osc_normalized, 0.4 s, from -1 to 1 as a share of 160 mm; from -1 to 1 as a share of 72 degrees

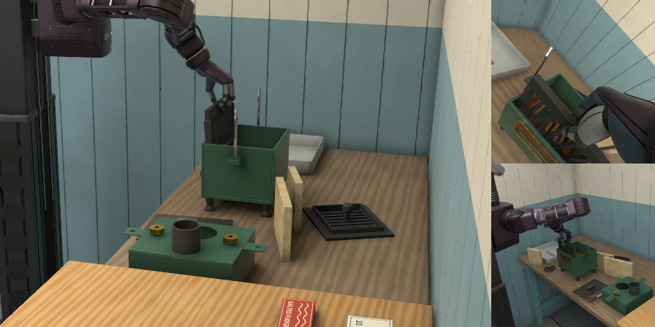R 421 -110 246, 0 0 -100, 100 -5 0, 5, tips 13 31 104, 13 50 105, 1 48 105, -11 45 102, -24 45 91. Base. Camera 516 -1966 683, -1 95 -30, 100 2 3

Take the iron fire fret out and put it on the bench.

[0.000, 0.002, 0.582, 0.000, 0.000, 0.000, 1.00, -0.006, 0.003, 0.002, 0.000, 0.000, 0.000, 0.000, 0.000, 0.000, 0.000, 0.000, 0.000, 0.000, 0.000, 0.000, 0.000, 0.000, 0.000]
